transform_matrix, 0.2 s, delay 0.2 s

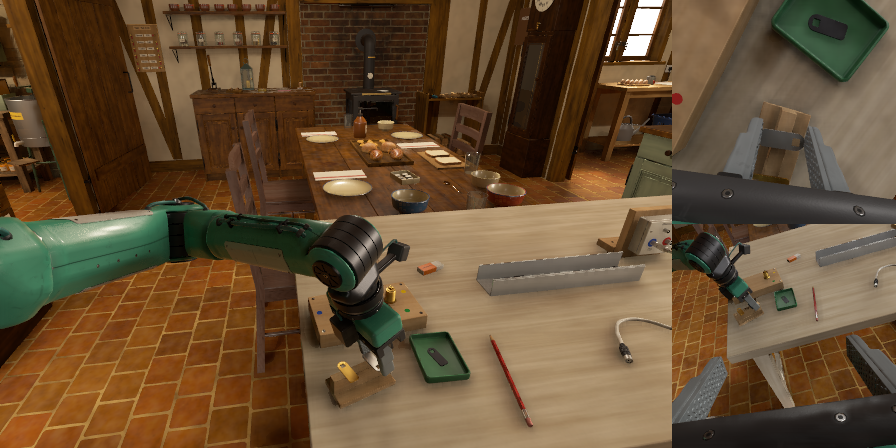R 581 -60 300, 12 87 -48, 99 -16 -3, 110. L 522 353 46, 25 10 -96, 37 -93 0, 39. Camera 379 -43 473, 18 88 -44, 98 -21 -1
right matrix: 0.103 0.987 0.125 0.581 0.465 -0.158 0.871 -0.060 0.879 -0.031 -0.475 0.300; gripper: 0.110
left matrix: 0.895 0.367 0.254 0.522 0.353 -0.930 0.101 0.353 0.273 -0.001 -0.962 0.046; gripper: 0.039

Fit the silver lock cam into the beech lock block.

right matrix: 0.102 0.987 0.125 0.581 0.464 -0.158 0.871 -0.060 0.880 -0.031 -0.474 0.300
left matrix: 0.895 0.368 0.252 0.522 0.354 -0.930 0.100 0.354 0.271 0.000 -0.963 0.054; gripper: 0.029
